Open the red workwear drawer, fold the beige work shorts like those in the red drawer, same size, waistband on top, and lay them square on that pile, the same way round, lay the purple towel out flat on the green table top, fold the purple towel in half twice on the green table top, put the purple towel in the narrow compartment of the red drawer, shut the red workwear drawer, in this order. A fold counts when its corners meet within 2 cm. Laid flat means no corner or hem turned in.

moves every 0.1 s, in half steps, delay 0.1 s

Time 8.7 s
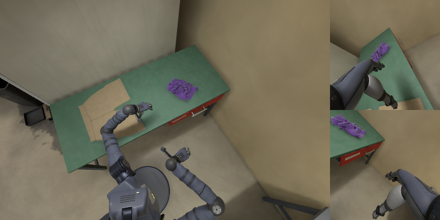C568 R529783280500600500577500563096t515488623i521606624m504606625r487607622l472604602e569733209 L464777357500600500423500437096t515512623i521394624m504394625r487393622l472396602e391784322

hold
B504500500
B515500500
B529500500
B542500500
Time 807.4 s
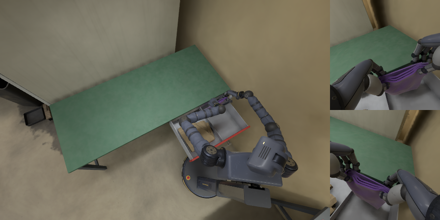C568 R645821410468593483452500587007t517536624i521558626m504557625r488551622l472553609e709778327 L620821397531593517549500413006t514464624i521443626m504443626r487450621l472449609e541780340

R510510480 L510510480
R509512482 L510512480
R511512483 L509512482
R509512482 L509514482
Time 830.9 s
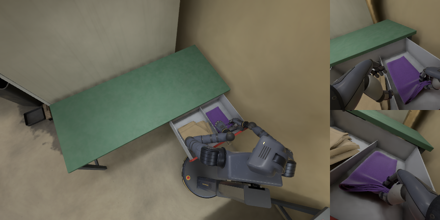C568 R672872362477596488452499588006t516535625i521556626m504556626r487550622l473551609e735799283 L633831347531593518548501413051t515487624i521420625m504420625r487420621l472417609e555815308

R501502498499500497500r500498500
R500500500m500493497l500499500
Rt501524491i499486495
hold
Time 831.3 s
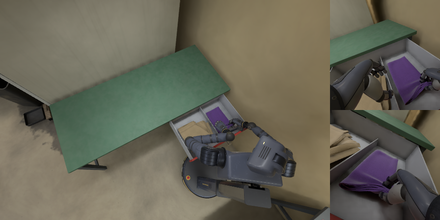C568 R672872361478597488452500588006t516535625i522556626m504556626r487549622l473550609e735799283 L633831347531593518548501413051t515487624i521420625m504420625r487420621l472417609e555815308

hold
Rt501522492i498487495r500500499l500501500
R501498498t500514495i498493497m500497498r500504499l499505500
R501496498497500501500t499503498i499501498m500502499r500508500l499511501
Rt499501499i500502499m500503500r501508500l500508500
R500496500498500499500t499497499i500505499m501506500r501509500l500508500
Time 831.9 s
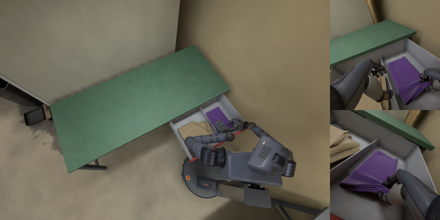C568 R672872361477596487452501588010t516533625i521559626m504558625r487555622l472558610e735799283 L633831347531593518548501413051t515487624i521420625m504420625r487420621l472417609e555815308

R500496500i500504499l501506499
R500496500t498496499i499506499m501507499r500507500l500507500
R501496498498500499500t499496500i500505500m500506500l500505500
Rt499495500i500504501r500505500l500505500
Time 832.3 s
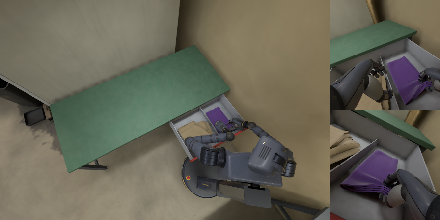C568 R672871361478597486452502587021t515529624i521565625m505565625r488564622l472566609e735799283 L633831347531593518548501413051t515487624i521420625m504420625r487420621l472417609e555815308

R502496501498500499500t500495500i500504500m499504500r500506500l500506500
R500496500498500499500i500503500
R501496498t501497500i500503500m500503500r500504500l500504500
R501498498498500499500t501497500i500503500m500503500r500504500l500504500
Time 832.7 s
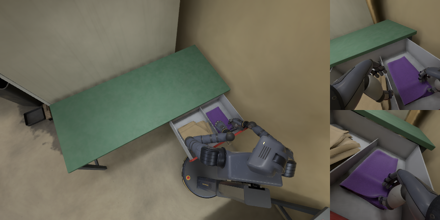C568 R672870361479597485452503587031t514524624i521570625m504570625r488570622l472572609e736799283 L633831347531593518548501413051t515487624i521420625m504420625r487420621l472417609e555815308

R500496500t500496500i500504500m500504500r500504500l500504500
Rt500495500i500505500m500504500r500504500l500504500
R500496500498500499500m500504500r500504500l500504500
R501496498t500495500i500504500m500504500r500504500l500505500
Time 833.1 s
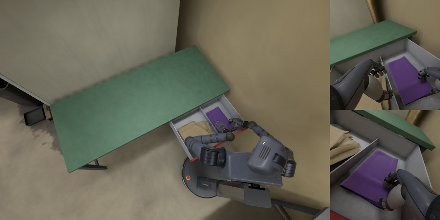C568 R672870361479597484452504587040t515519624i521575625m504575625r488575622l472577610e736798284 L633831347531593518548501413051t515487624i521420625m504420625r487420621l472417609e555815308

Ri500504500m500504500r500504500
R500498500t500495500i500505500m500505500r500505500l500504500
R500496500498500499500m500503500
Rt500495500i500505500m500505500r500505500l500505500
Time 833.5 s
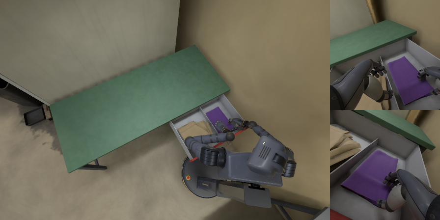C568 R672869361480597483452505587051t515514624i521580625m504580625r488581622l472583610e736798284 L633831347531593518548501413051t515487624i521420625m504420625r487420621l472417609e555815308

R501496498i500503500m500503500r500503500
R499496497498500499500t500494500i500505500m500505500r500505500l501505499
Rt500497500i500503500m500503500r500503500l501502500
R500496500t500495500i500505500m500505500r500505500l501502500
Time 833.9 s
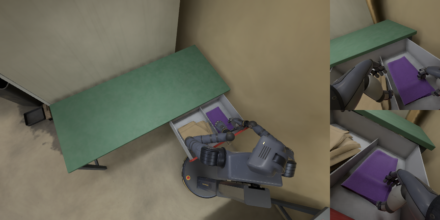C568 R672868360481596482452506587062t515508624i521585625m504585625r488586622l473588609e736798284 L633831347531593518548501413051t515487624i521420625m504420625r487420621l472417609e555815308

R500496500i500504500l500502499
R500494500l500503499
R499492502498500499500t500498500m500502500r500501500
R498486503
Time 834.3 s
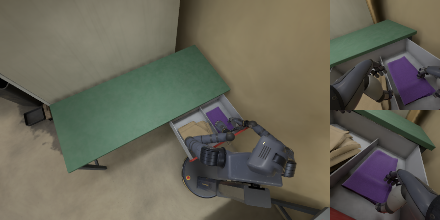C568 R672867360481596482452507587069t515505624i521589625m504589625r488590622l473590609e736797284 L633831347531593518548501413051t515487624i521420625m504420625r487420621l472417609e555815308

R498480503
R498476503
R497474505i500501500r500501500
R497474505
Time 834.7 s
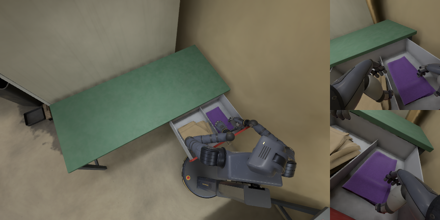C568 R672863361481596482452507587071t515504624i521590625m504590625r488590622l473592608e737796285 L633831347531593518548501413051t515487624i521420625m504420625r487420621l472417609e555815308

R497476505
R497476505e507488507
R498478503
R499484502
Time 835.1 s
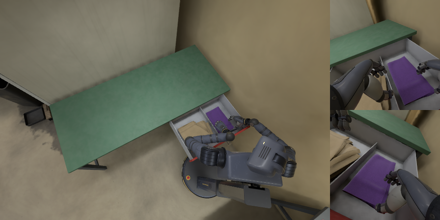C568 R671857362481596482452507587072t515504624i521590625m504590625r488591622l473592608e738794287 L633831347531593518548501412051t515487624i521420625m504420625r487420621l472417609e555815308

R499490502 L500500500
hold
hold
hold
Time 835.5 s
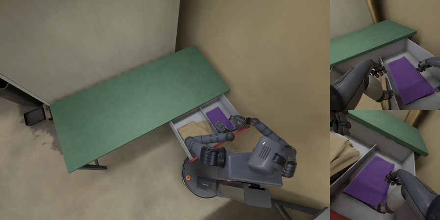C568 R671856363481596482452507587072t515504624i521590625m504590625r488591622l473592608e739794287 L633831347531593518548501413051t515487624i521420625m504420625r487420621l472417609e555815308

R500496500
R500490500502500501500
R499482502
R497476501
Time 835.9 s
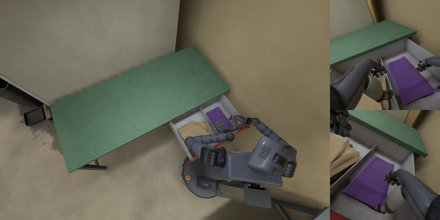C568 R671854363481596482452506587072t515504624i521590625m504590625r488591622l473592608e739793287 L633831347531593518548501413051t515487624i521420625m504420625r487420621l472417609e555815308

R498470503502500501500
R498466503
R498464503502500501500
R498466503502500501500
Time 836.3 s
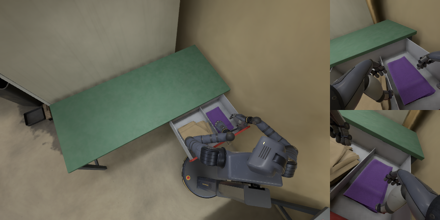C568 R671847363480597483452505587072t515504624i521590625m504590625r488591622l473592608e741791287 L633831347531593518548501412051t515487624i521420625m504420625r487420621l472417609e555815308

R498470503502500501500
R498472503
R499480502502500501500
R499486502
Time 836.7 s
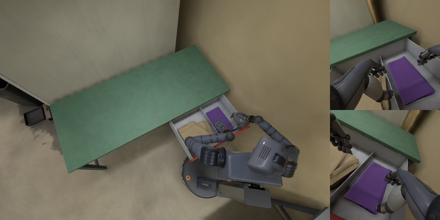C568 R670841364479597485452504588072t515504624i521590625m504590625r488591622l473592608e742790288 L633831347531593518548501413051t515487624i521420625m504420625r487420621l472417609e555815308

hold
hold
hold
R500498496 L497498501
R503494492502500501500 L496494502499502502500t500501500i500499500m500499500r500499500l500499500
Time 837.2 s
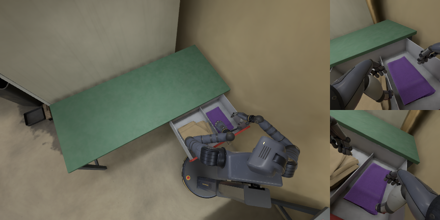C568 R670840364479597485452503588072t515504624i521590625m504590625r488591622l473592608e742789288 L633831347531593518548501412051t515487624i521420625m504420625r487420621l472417609e555815308

R506488487504500500500 L492490502
R508484481504500500500 L488484504500504500500
R509478472506500502500 L482478505502506501500
R511474464509500501500 L476474508502508504500t500501500i500499500m500499500r501499500l500499500
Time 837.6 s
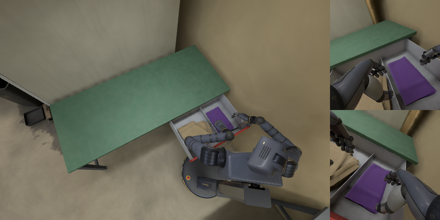C568 R672837361479597488452501588072t515504624i521590625m504590625r488591622l473592608e745787283 L631828348531594517546501411053t515487624i521420625m504419625r487419621l472416609e553814309

R514472459511500502500 L470472509502508504500
R518472454512500503500 L466470512501508503500t500501500i500498500m500498500r500498500e465482518
R515476450513500501500 L464470515502508504500e462478518
R515480448513500501500 L461470515502510504500t500501500l501499500e458476513
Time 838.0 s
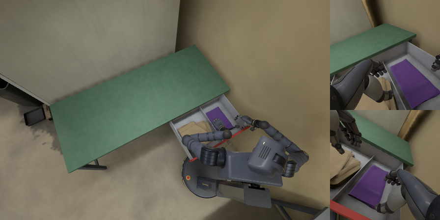C568 R675832352477597496452492587072t515504624i521590625m504590625r488591622l473592608e752782272 L625822350530594516541503409055t515488624i521418625m504418625r488417621l472415609e546810312

R516488446515500503500 L459472516502512504500e453476510
R517494444515500503500 L458474518502512504500t500501500i500499500r500499500e448474507
R515500443515502503500 L456478519504512505500e446470503
R514504445517502504500 L456482519504514505500t500501500m500499500l500499500e442466498
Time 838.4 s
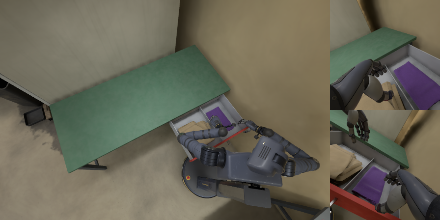C568 R678829341476597507453482586072t515504624i521590625m504590625r488591622l473592608e758773259 L616816354528595516533506406057t515489624i521417625m504417625r487416621l473414609e535804314

R514506442517502504500 L456484519505514503500e439464494
R513508444517502504500 L457484522505512503500t500501500i500499500r500499500
R512510448515500503500 L460486522504512505500
R510510452512500503500e499478450 L461490520504512505500
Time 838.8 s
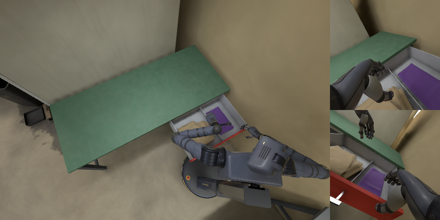C568 R681830330473594520455469584072t515504624i521590625m504590625r488591622l473592608e760765247 L606813358527595516523510403058t515490624i521416625m504416625r487416621l473413609e523796312

R506512454514500504500e490494441 L460490522505512503500m500499500
R502514453517500504500e475516422 L456488524507514504500t500501500
R502520456519502503500e457534401 L455484521506514506500i500499500r500499500l500499500
R499524461521504504500 L456484519504514505500
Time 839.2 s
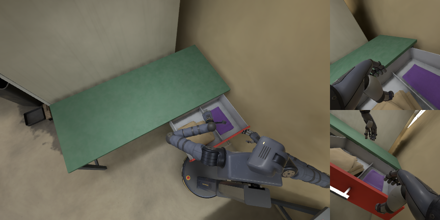C568 R682832321471590531456459580072t515504624i521590625m504590625r488591622l473592608e755767230 L597811363525595517513514402059t515490624i521416625m504416625r487415621l473413609e511787309

R497532467521504504500 L458486521505512503500
R493542474521504504500 L460488522505512503500
R491550477522504507500 L462488518502512504500t500501500m500499500
R490554479522502507500 L466488516502510504500
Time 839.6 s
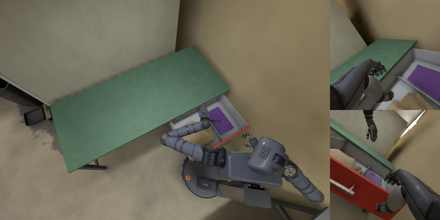C568 R681840314469583546460445573072t515504624i521590625m504590625r488591622l473592608e735781209 L589807367524596518503518402060t515491624i521415625m504416625r487415621l473412609e502776304

R490554482520502506500 L471490515503510502500
R490556489517502506500 L475492513503508502500
R491554496514502504500 L479494510503506502500
R489550502508502503500 L485494509503506502500
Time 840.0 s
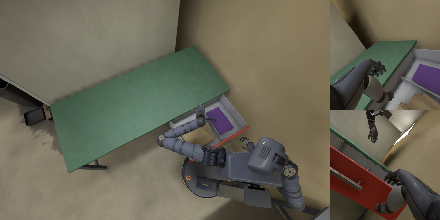C568 R679851312466574558464433565072t515504624i521590625m504590625r488591622l473592608e715793203 L583805370523596518496520402061t515491624i521415625m504415625r487415621l473412609e497768301

R490542505506502502500 L488496507
R491534506 L492496505502502501500
R494526506502500501500 L496498502500502500500
R498516503
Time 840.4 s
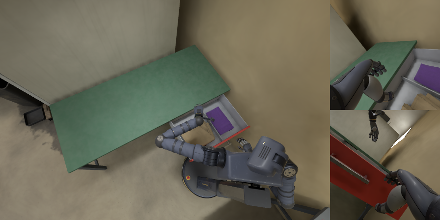C568 R676860313466571562465430562072t515504624i521590625m504590625r488591622l473592608e709799206 L580805372522596519493521402061t515491624i521415625m504415625r487415621l473412609e496766300

R499508502
R499504502
hold
hold
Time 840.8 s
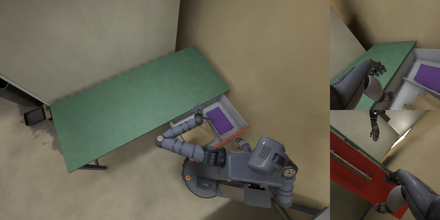C568 R676861313466571562465429562072t515504624i521590625m504590625r488591622l473592608e709799207 L580805372523596519492521402061t515491624i521415625m504415625r487415621l473412609e496766300

hold
R499502502t500499500m500501500r500501500l500501500
R497504505i500501500
R495504511
R494504513
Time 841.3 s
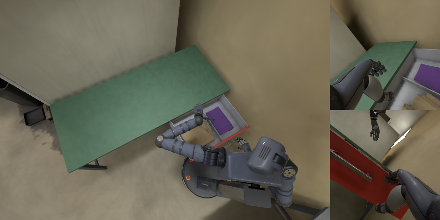C568 R675862315466571562465429562073t514503624i521591625m504591625r488592622l473592608e709800208 L580805372523596519492521402061t515491624i521415625m504415625r487415621l473412609e496766300

R494504513
R494504513t501499500m500501500r500501500
R493502510
R492500512t500499500i500501500l500502499
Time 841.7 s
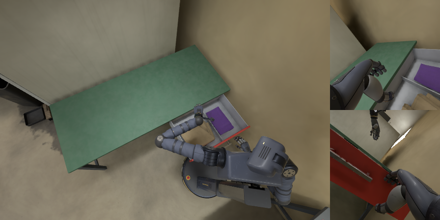C568 R674863317466571562465430562074t515502624i521591625m504592625r487592622l473592608e709802210 L580805372523596519492521402061t515491624i521415625m504415625r487415621l473412609e496766300

R491500513
R492500516t500499500
R490500520l499503499
R486500525i500502500m500501500r500501500
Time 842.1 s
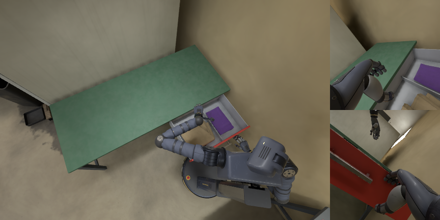C568 R672863320466571562466429562074t515502624i521590625m504591625r487592622l473591608e709804212 L580804371523596519492521402061t515491624i521415625m504415625r487415621l473412609e496766300

R485500531i500503500m500502500
R483500534t500499500i500504500m501503500
R481500537i500505500
R478500538m500504500l500501500
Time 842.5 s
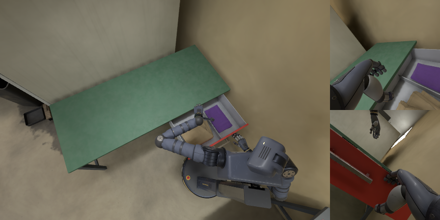C568 R669863326466571562465429562075t515501624i521591626m504592625r487593622l472594608e708807216 L580805372523596519492521402061t515491624i521415625m504415625r487415621l473412609e496766300

R478500541i499506499
R478498541r500501500
R478498541i500506499l500501500
R477498540t500499500i500506499
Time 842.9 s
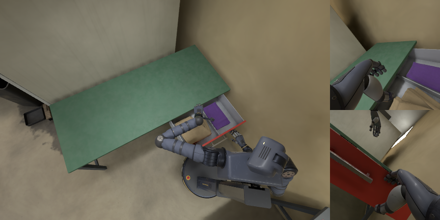C568 R665863334466571562465430562077t515501624i521592626m504593625r487594622l472595607e708811223 L580805372523596519492521402061t515491624i521415625m504415625r487415621l473412609e496766300

R477498540m500503501
R478498541i500507499
R478498541
R478498541i500507499m500503500r500501500l500502499
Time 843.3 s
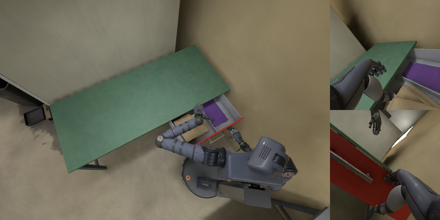C568 R660863342466571562465430562079t515500624i521594625m504594626r487594622l472594608e707814230 L580804372523596519492521402061t515491624i521415625m504415625r487415621l473412609e496766300

R477498540i500506499
R477498540t500499500i500506499
R477496540
R477496540i501506499
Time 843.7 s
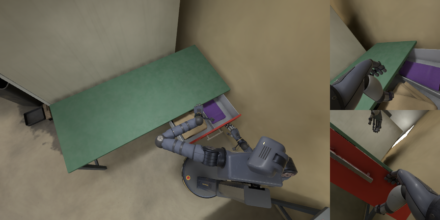C568 R656863350466571562465430562081t515499624i521594625m504595626r487595622l473593608e706817237 L580805372523596519492521402061t515491624i521415625m504415625r487415621l473412609e496766300

R477498540
R478498541m500502499r500501500l499503499
R477498540i501506499
R477496540i501507499
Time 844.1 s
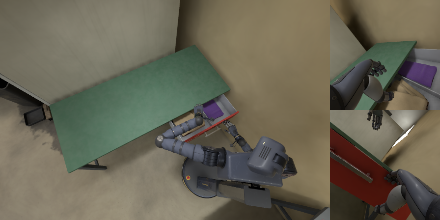C568 R652863358466571562465430562082t515499624i521595625m504596625r487595622l472595607e704820245 L580805372523596519492521402061t515491624i521415625m504415625r487415621l473412609e496766300

R477498540
R477496540t500499500m500500501
R477496540m500499500
R477498540m500499500r500501500l500501500
